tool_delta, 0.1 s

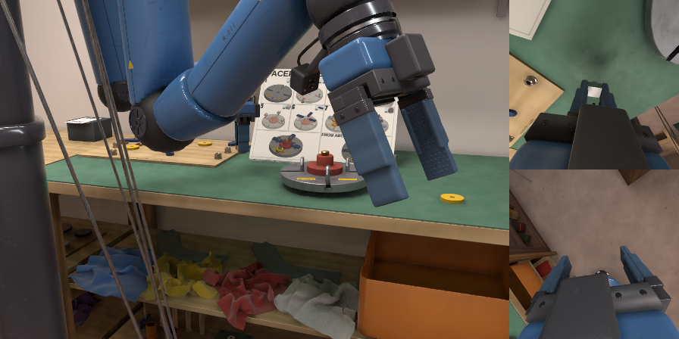R 141 113 393, 33 89 -31, -68 0 -73, 94. L -36 262 1218, -1 100 1, 24 1 -97, 25. Base. Camera 337, 0 26 97, 100 1 0

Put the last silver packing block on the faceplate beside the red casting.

L536552503499501515475 B500500500
